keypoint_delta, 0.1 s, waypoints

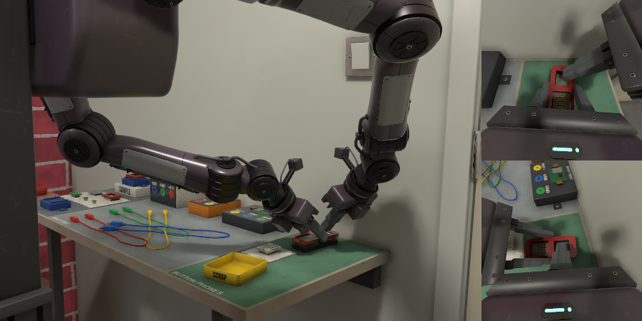R 198 310 1103, -38 76 52, 80 0 60, 0. L 165 327 1096, 60 66 45, 60 0 -80, 49. Base. Camera 359, 0 15 99, 100 0 0

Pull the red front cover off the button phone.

R505478480472504472536504520 L456475541495500508507499493 B499499500
